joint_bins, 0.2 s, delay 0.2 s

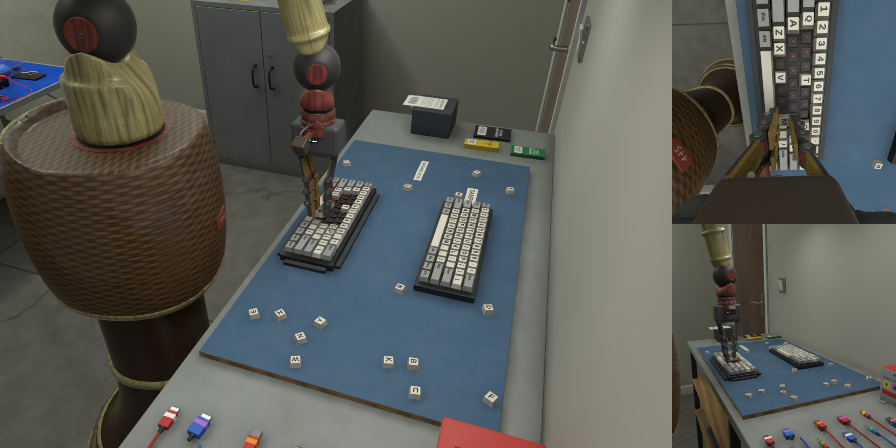R joints -4 8 44 115 -3 13 -71, 402 23 76, 0 -1 -100, 98 -21 1, 14. Torso joints 328. Base. Camera 532 -876 657, -9 82 -57, 99 11 0

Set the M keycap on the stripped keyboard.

128 128 128 128 128 128 129 18 128 128 128 128
